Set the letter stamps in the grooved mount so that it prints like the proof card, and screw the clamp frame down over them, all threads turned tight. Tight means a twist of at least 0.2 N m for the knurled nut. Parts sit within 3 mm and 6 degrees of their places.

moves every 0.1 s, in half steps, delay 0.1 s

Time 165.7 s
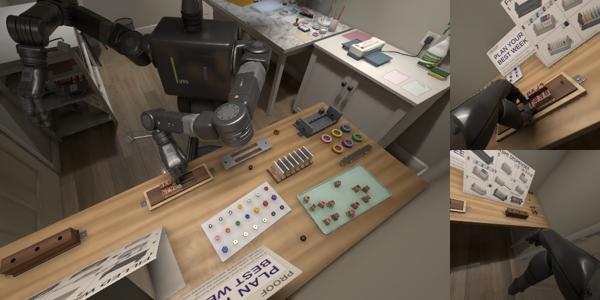C554 R364614375500600500485500401096t515488623i521606624m504606625r487607622l472604602e347576474 L456665340510597480450523584002t516465624i516440625m506455563r490457556l478458551e507599344

hold
hold
Lt501496499i501506498
Lt499500500i500501500
L498500502t500501500i500499500
Lt500502500i500499500
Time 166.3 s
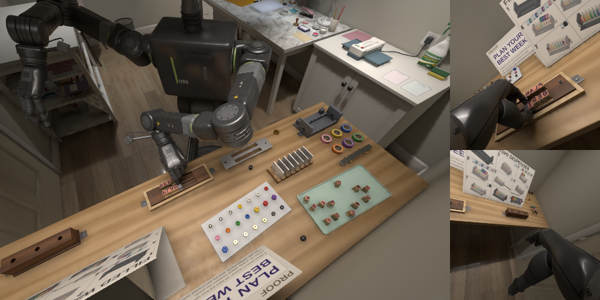C554 R364614375500600500485500401096t515488623i521606624m504606625r487607622l472604602e347576474 L455665340511597480450523584004t516465624i516438626m506455563r490457556l478458551e506599344

Lt501503500i500499500
L502498500t500502500i500499500
Li500499499
hold
L502492500
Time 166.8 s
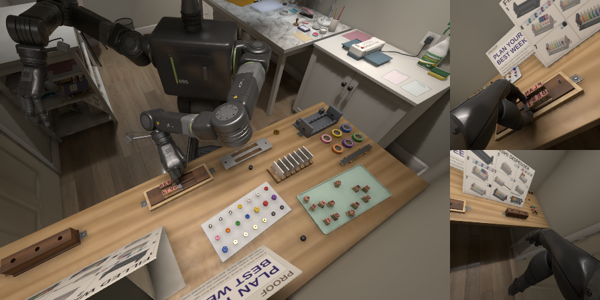C554 R364614375500600500484500401096t515488623i521606624m504606625r487607622l472604602e347576474 L455665341510597480451523584007t516468624i516436625m506455563r490457556l478458551e506599344

L502484500t500501500m500501503r500502502l500501502
L498470498498500498500t499502500i499500500m500501507r500501504l500501503e494478501
L489460494495500495500t499503501m500502507r500503504l501502506e475462509
L483466495493502493500i499500501m500500506r500501506l500501504e471462509
L487486494m500499504r500501503e472480511
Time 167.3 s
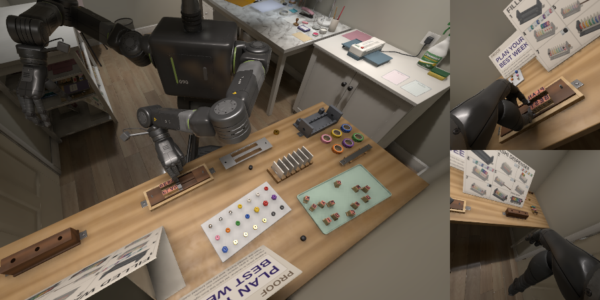C554 R364614375500600500485500401096t515488623i521606624m504606625r487607622l472604602e347576474 L454660340512597478451525583009t515470624i515435625m507457569r490459560l478460555e505595345

L493504497m500499503r500500503l500500502
Lr500500502
L502504500500500500500m500500502
Lr500500502l501500502
Lr500500502
